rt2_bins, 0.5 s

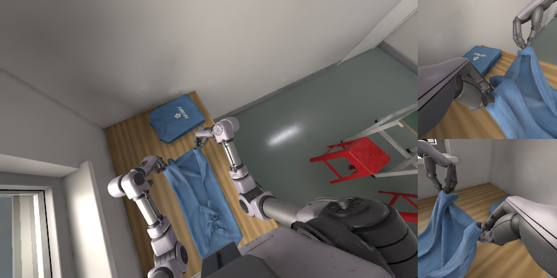R 448 -79 218, -27 38 -88, 82 58 0, 0, tips 15 39 125, 21 54 126, 5 53 127, -11 47 121, -28 49 109. L 425 128 218, -17 -32 -93, -89 46 0, 1, tips 14 -36 125, 21 -51 126, 5 -52 126, -11 -47 122, -28 -49 109. Base. Camera 210 -24 936, 33 -16 -93, -43 -90 0

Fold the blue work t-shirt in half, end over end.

0 128 128 128 128 128 128 255 128 128 128 128 128 128 128 128 128 128 128 128 128 128 128 128 128 128 128 128 128 255 128 128 128 128 128 128 128 128 128 128 128 128 128 128 128 101 128 128
